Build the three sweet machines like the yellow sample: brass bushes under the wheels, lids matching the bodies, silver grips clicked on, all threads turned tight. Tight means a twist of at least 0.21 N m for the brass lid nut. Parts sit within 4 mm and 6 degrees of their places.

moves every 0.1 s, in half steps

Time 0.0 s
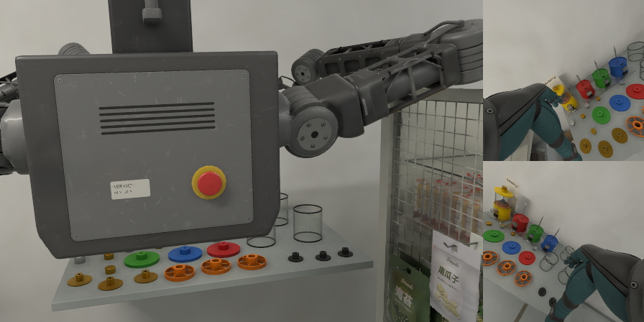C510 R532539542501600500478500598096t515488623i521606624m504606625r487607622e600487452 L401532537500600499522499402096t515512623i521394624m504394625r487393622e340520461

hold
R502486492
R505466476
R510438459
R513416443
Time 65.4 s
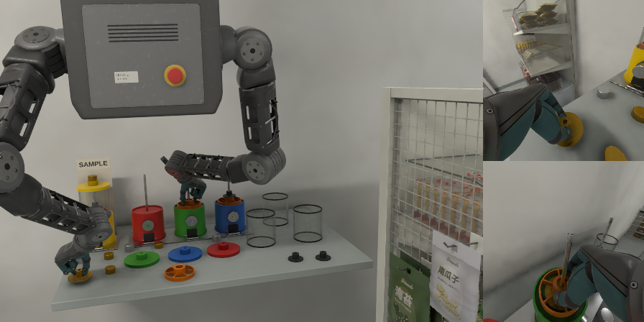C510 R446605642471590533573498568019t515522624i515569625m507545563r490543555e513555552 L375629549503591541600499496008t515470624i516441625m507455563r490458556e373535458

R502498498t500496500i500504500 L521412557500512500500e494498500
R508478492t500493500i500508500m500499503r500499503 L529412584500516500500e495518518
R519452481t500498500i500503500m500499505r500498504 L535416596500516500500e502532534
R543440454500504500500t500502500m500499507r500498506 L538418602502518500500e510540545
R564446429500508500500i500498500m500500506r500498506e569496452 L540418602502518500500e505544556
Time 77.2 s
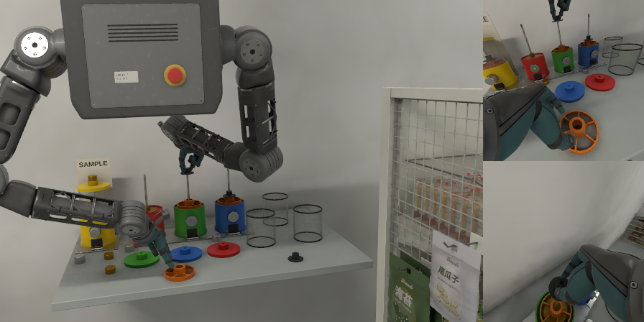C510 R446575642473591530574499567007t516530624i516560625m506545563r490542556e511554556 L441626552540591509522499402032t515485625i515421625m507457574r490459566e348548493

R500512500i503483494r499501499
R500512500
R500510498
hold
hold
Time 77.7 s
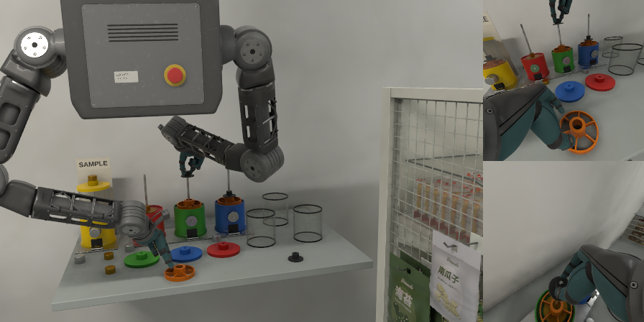C510 R446578642473591530574499567007t516531624i516560625m506545563r489543555e512554555 L441626552540591509522499402032t515485625i515421625m507457574r490459566e348548493

hold
R500528500e508500502 L512506505500504500500
R500560502e512500501 L524512507500508500500t500499500i500501500
R502586500e510502495 L534520510
R500590500e503502490 L530526506t500493500i500505500
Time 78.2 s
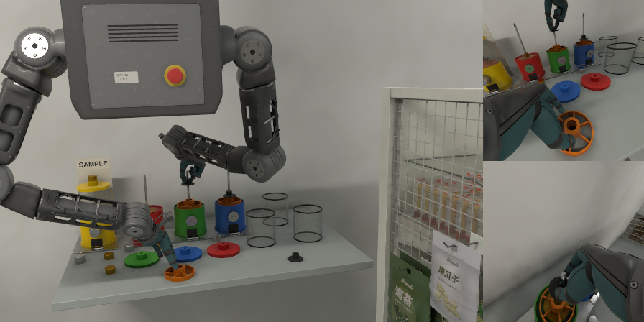C510 R446587642473591530574499567007t516531624i516560625m506545563r489543555e514554555 L445628553540591507519499402031t515485625i515421625m507457574r490459566e351550494

R500580500 L518528503t500494500i500505500
R500560500t501514495i502487495 L506524500i500505500
R500532500t501505499i501495499 L498514500t500495500i500505500
R500512500t500499500i500501500 Lt500495500i500505500
Rt500497500i500503500 Lt500495500i500505500
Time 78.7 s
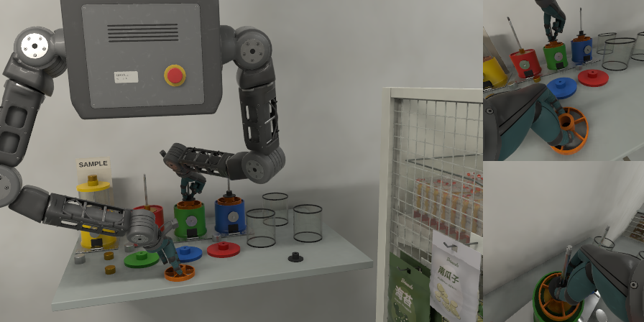C510 R446600642473591531574499567008t516529624i516561626m506545563r489543555e513555553 L448633553541591507519500402020t515477625i515428626m507457574r490459566e355552495

Rt500495500i500505500 L500500500t500497499
Rt499491500i499511500m500499505r500498504 Lt500489497i501511497m500500498r500500498
Rt499490500i499512500m500499504r501497506 Lt501482495i502518495m500500497r500500497
Rt499491500i499511499m500499508r501498507 Lt502480494i503520494m500500497
Rt500498500i500502500m500500506r500499506 Lt502479494m500500497r500500497
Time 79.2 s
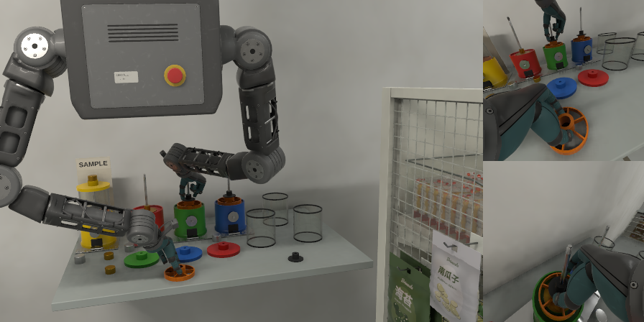C510 R446600642473591530574499567025t515519624i515574625m506544568r490541561e513555553 L447633553540591507519499402017t515475624i515431625m507457572r490459563e355552495

Rt500502500i500498500m500500506r500500504 Lm500500497r500500497
Rt500504500r500500503 Lm500500497
Ri500498500m500500502 Li502520494m500500497r500500497
hold
Lm500500497r500499497
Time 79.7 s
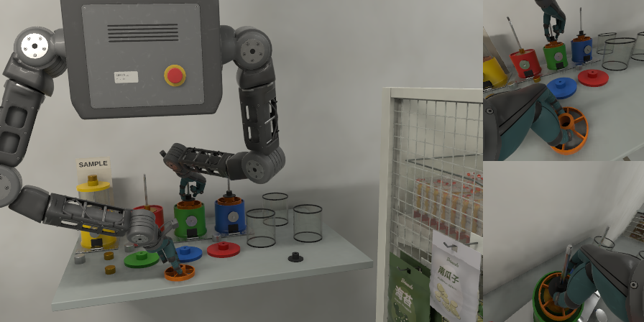C510 R446600642473591530574499567021t515522624i515572625m506544574r490540566e513555553 L448633553540591507519499402017t515475624i514430625m507456567r490459559e355552495

hold
Lm500500497r500499498
hold
hold
R506476492 L500474500m500499499r500499499
R517452481t500499500i500501500 L498446504500498500500
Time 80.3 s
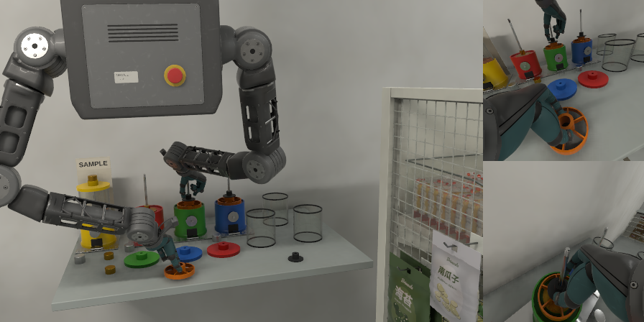C510 R447597641473591531574499567021t515522624i515572625m506544574r490540566e513555553 L448629554541591507519500402017t515475624i514431625m507456563r490458556e355551495

R542440458500502500500 L491422518500492500500
R568448438500506500500e569498456 L482412535500484500500e482492497
R588476425500514500500e577494440 L473404555500474500500e490496501
R596508421500522500500e574490430 L466404566500468500500e502500502
R601528419500526500500e570486424 L464406572500466500500e514506503
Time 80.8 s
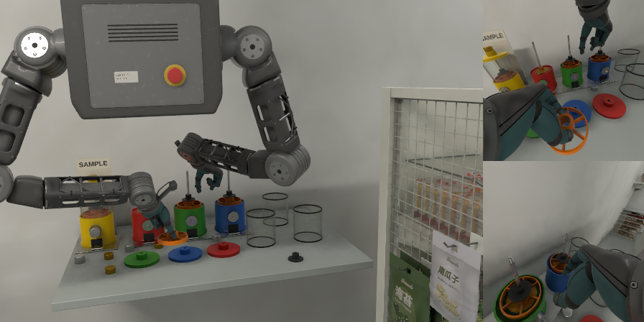C510 R463590627475591533580500561023t515521624i515573625m506544574r490540566e529554541 L442609564539591513534499406017t515475624i514431625m507455563r490457556e351550494

R603532420500526498500e568480424 L466406570500466500500t500480494e522510505
R602532422500526498500e566474426 L466406572500466502500e529514512
R600532421500526500500e564466427 L464404572502466502500e539518516
R600532421500526500500e564460431 L464406572502466502500e547520525
R602530422500526500500e560456435 L464406572502466500500e554522533
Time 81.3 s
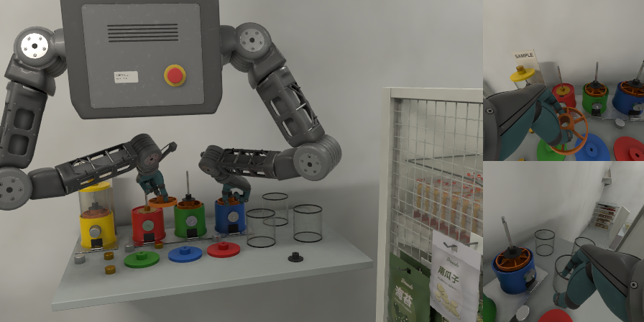C510 R489599606483591537591500541023t515521624i515573625m506544574r490540566e546546522 L433585582533591524560500420017t514475624i514430625m507455563r490457556e359553497

R600532423500526498500e555452439 L464408574500466500500e562524543
R598538423500526500500e549450445 L462414578500464500500e567522556
R596546425500526500500e541450450 L457430588500464502500e566518568
R596552427498526500500e532454456 L451452597502464502500e560512575
R592560429498526498500e522462461 L446478605502464502500e550506577
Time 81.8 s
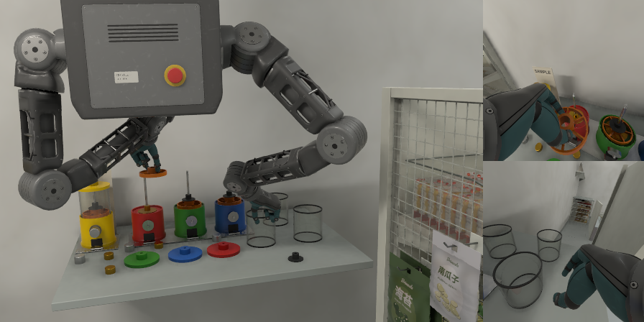C510 R517610585493591540599500517023t515521624i515573625m506544574r490540566e558534507 L422566607523591534583500444017t514475624i514430625m507455563r490457556e375558511

R588566433500526500500e510472462 L446498609500464502500e542500578
R584570435500526500500e491484447 L448512605500466500500e536496576
R577568440500524500500e481492449 L453516598502470500500e528494570
R561554449500520498500e476498455 L460516574502476500500
R544536466500514498500e476500465 L473512553502484502500
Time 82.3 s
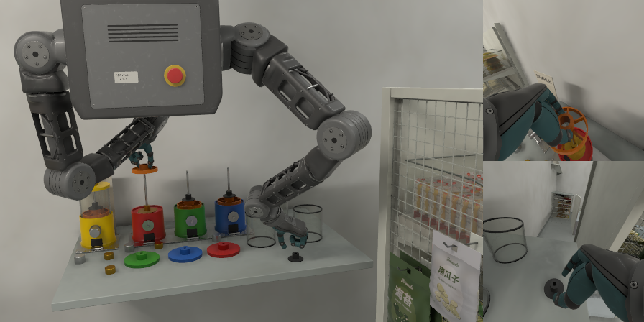C510 R536626571502591541600499497023t515521624i515573625m506544574r490540566e557529496 L410568630513591538595500467017t514475624i514430625m507455563r490457556e383557529

R523518483e481502477 L486508527500492502500
R506508492e491502489 L495502510
hold
hold
hold
R499504516 L500524500502500498500
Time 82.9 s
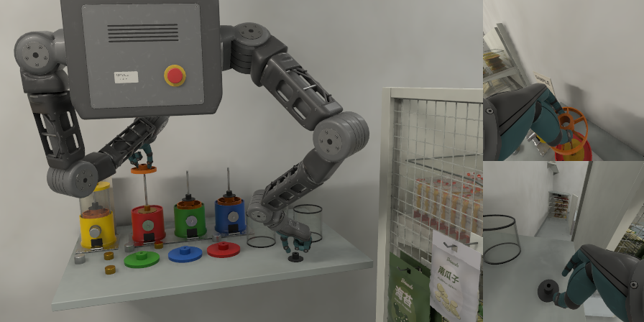C510 R537628569503591541600499496023t515521624i515573625m506544574r490540566e554530493 L409569633512592539595501469017t514475624i514430625m507455563r490457556e384557532

R500510530 L502548502
R500520536500500502500t500505500i500495500e477526511 L500576502e479502489
R500526530t500504500i500496500e466528500 L502586502e452498505
R499528516i500496500 L498596500e437494517
R498524506t500503500i500495500 L498594500e455496512
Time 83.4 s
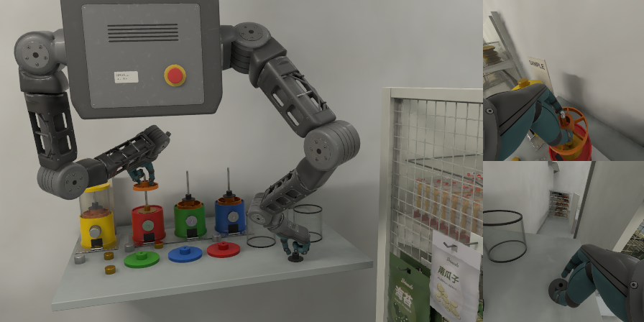C510 R537633576501591541600500496017t515525624i515570625m506544574r490540566e549535495 L409587633512591539595501470017t514475624i514430625m507455563r490457556e377557531

R502514500 L500580500e482498501
Rt500503500i500495500 L502558498500500498500
Rt500503500i500495500 L500530498
Rt500503500i500495500
Rt500503500i500495500
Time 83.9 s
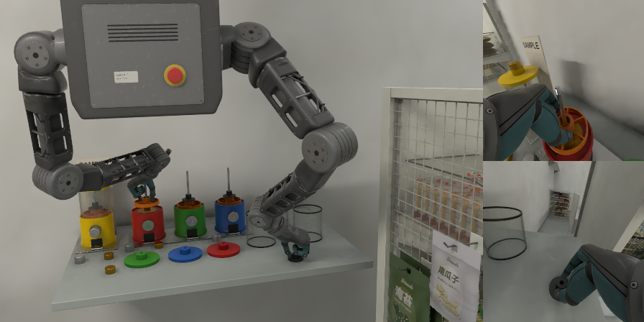C510 R537634576502591541600500496010t515528624i515563626m507544574r490540566e548536495 L409600633512591540595500470017t514475624i514430625m507455563r490457556e375556531

Rt500504500i501495500
Rt500506499i501493498
Rt501513496i502487495m500500497r500500497
Rt502519493i503481492
Ri503482493m500500497r500500497 L500502500
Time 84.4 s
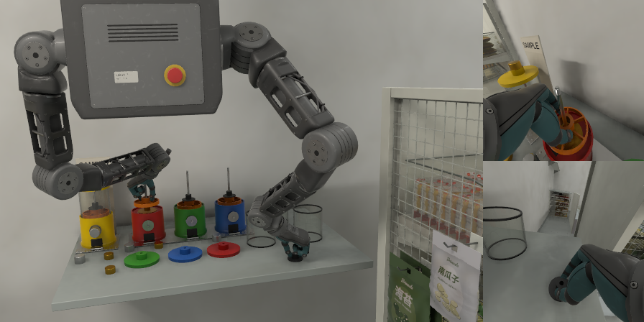C510 R537634576502591541600500496007t515530624i516560625m507544572r490541564e548536495 L409600633513591540595500470017t514475624i514430625m507455563r490457556e375556531

Rt502520494i504481493m500500497r500500497 L500504500
Ri503481493m500500497 L500508500
Rm500500497r500500497 L500510500
L500510500
Rm500500497r500501497 L500510500
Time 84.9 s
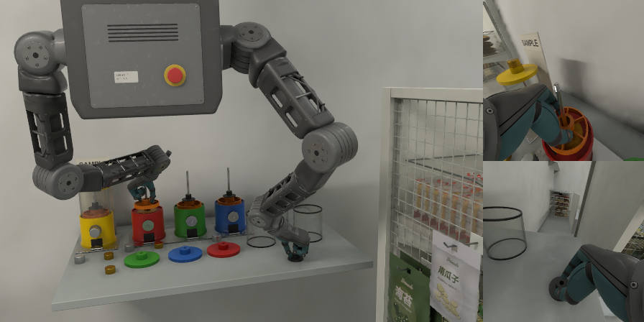C510 R537634576502591541600500496006t515530624i516560625m507544568r490541560e548536495 L409602633513591540595500470017t514475624i514430625m507455563r490457556e375557531

L500512500
L500512500
Rm500500497r500501498 L500512500
L500512500
L500512500
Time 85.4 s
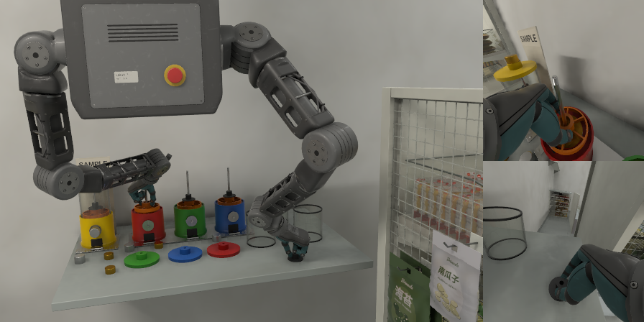C510 R537634576502591541600500496007t515530624i516560625m507544564r490542556e548536495 L409605633513591540595500470017t514475624i514430625m507455563r490457556e375557531

L500510500
L500508500
hold
hold
hold
